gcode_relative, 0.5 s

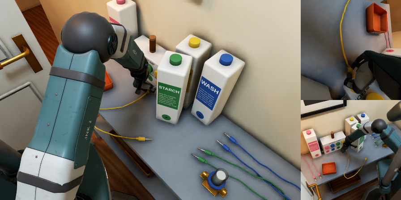R 392 478 32, 61 -15 -78, -50 70 -52, 4, tips 18 33 106, 18 59 108, 6 46 63. Base. Camera 234 -94 760, 16 58 -80, 96 -27 -1

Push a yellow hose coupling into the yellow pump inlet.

G91 G1 X4.1 Y1.7 Z-1.5 A-1.4 B1.5 C-1.3 S0.0
